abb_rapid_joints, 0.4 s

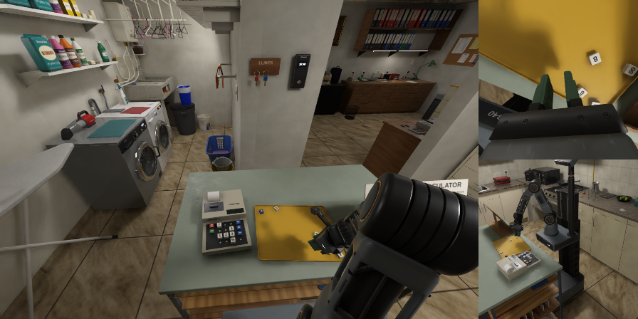R joints 43 15 136 46 32 65, 349 -169 65, 33 22 -92, 53 -85 -1, 23. Torso joints 497. Base. Camera 28 159 702, 82 -7 -57, -9 -100 0
MoveAbsJ [42.7,14.6,136.3,46.4,32.0,64.7], vmax, fine, tool0;
g_MoveTo 22.7;
Set_torso [496.9];
Set_base [0.0,0.0,0.0];

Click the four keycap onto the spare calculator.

MoveAbsJ [54.3,21.4,129.6,47.7,30.1,66.7], vmax, fine, tool0;
